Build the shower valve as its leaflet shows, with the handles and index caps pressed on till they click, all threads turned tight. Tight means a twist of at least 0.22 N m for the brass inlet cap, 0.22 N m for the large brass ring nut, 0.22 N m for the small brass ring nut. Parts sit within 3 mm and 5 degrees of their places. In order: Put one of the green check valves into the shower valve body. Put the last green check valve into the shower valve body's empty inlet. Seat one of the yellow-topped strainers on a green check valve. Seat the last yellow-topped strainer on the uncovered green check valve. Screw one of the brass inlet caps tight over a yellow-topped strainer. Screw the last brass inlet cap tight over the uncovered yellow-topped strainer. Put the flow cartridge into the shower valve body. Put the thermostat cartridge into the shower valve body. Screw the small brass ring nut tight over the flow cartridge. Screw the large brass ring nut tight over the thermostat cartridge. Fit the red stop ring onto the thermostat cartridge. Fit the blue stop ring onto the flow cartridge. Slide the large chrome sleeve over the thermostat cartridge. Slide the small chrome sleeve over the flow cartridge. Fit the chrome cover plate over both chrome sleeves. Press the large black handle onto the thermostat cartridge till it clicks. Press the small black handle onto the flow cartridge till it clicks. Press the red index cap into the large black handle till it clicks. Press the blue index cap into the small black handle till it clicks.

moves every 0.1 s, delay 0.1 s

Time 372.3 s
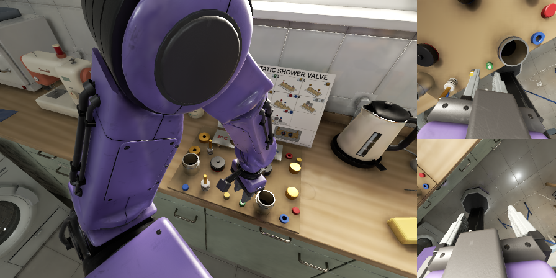C546 R595588238500600500568500426094e602546155 L527636320499600500542501409032e493511286 E547546

hold
hold
hold
hold
hold
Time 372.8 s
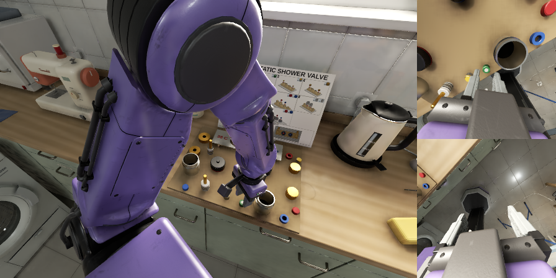C546 R595588238500600500568500426094e602546155 L527639319500600500541500409032e495512289 E547546

L501501501
L501504501
L500511501
L500519501
L500521500
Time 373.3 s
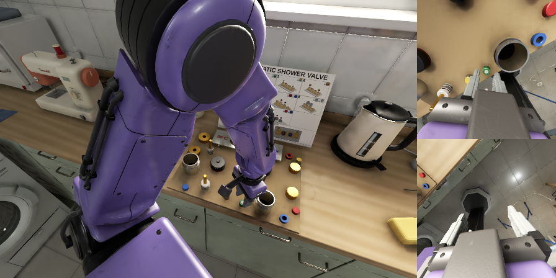C546 R595588238500600500567500426094e602546156 L528641320500600500541500409032e496513290 E547546

L500519500
L500512500
hold
hold
hold
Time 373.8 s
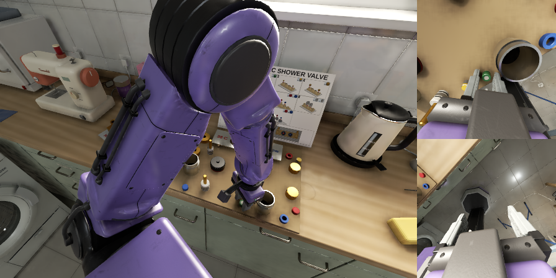C546 R595588238500600500568500426094e602546155 L528647319500600500541500409032e501517294 E547546

hold
L500500500500500500477
hold
hold
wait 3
L500489500
